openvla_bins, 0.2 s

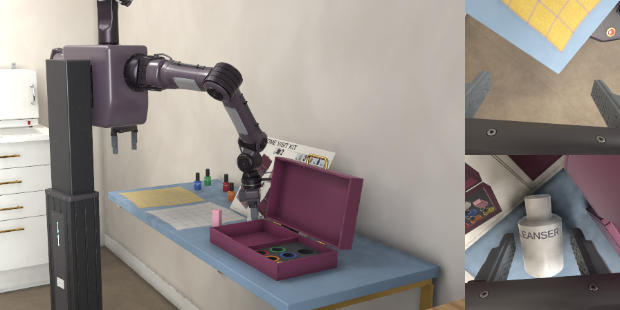R 78 224 2064, 10 98 17, -6 18 -98, 60. L -443 -25 2539, 0 98 18, -50 15 -85, 110. Base. Camera 607, 0 -98 -18

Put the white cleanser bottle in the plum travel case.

128 128 128 127 128 128 130 128 128 128 128 128 128 255 128 128 128
